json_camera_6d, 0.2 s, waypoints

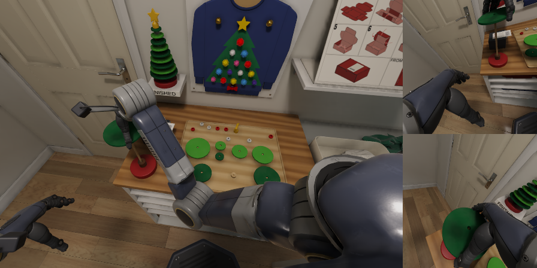R -253 -10 543, -24 68 69, -45 -71 54, 96, tips 15 -22 117, 21 114 120, 4 112 122, -12 106 122, -28 105 102. L -363 237 438, 24 55 80, 37 71 -60, 96, tips 15 12 123, 21 -106 124, 4 -106 125, -13 -107 122, -28 -104 102. Base. Head -22 50. Camera 655, 0 -64 -77
{"right": {"position": [-0.253, -0.010, 0.543], "rotation": [-0.859, 0.180, -0.480, -0.452, -0.706, 0.545], "gripper": 0.096, "thumb": [0.015, -0.022, 0.117], "index": [0.021, 0.114, 0.120], "middle": [0.004, 0.112, 0.122], "ring": [-0.012, 0.106, 0.122], "little": [-0.028, 0.105, 0.102]}, "left": {"position": [-0.363, 0.237, 0.438], "rotation": [0.897, -0.441, 0.034, 0.372, 0.711, -0.597], "gripper": 0.096, "thumb": [0.015, 0.012, 0.123], "index": [0.021, -0.106, 0.124], "middle": [0.004, -0.106, 0.125], "ring": [-0.013, -0.107, 0.122], "little": [-0.028, -0.104, 0.102]}, "base": [0.000, 0.000, 0.000], "head": [-0.384, 0.872]}

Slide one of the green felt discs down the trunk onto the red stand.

{"right": {"position": [-0.253, -0.008, 0.546], "rotation": [-0.859, 0.180, -0.480, -0.452, -0.706, 0.545], "gripper": 0.096, "thumb": [0.014, -0.015, 0.120], "index": [0.020, 0.101, 0.125], "middle": [0.006, 0.106, 0.123], "ring": [-0.012, 0.104, 0.123], "little": [-0.028, 0.105, 0.102]}, "left": {"position": [-0.363, 0.237, 0.438], "rotation": [0.897, -0.440, 0.034, 0.372, 0.711, -0.597], "gripper": 0.096, "thumb": [0.015, 0.012, 0.123], "index": [0.021, -0.106, 0.124], "middle": [0.004, -0.106, 0.125], "ring": [-0.013, -0.107, 0.122], "little": [-0.028, -0.104, 0.102]}, "base": [0.000, 0.000, 0.000], "head": [-0.383, 0.872]}
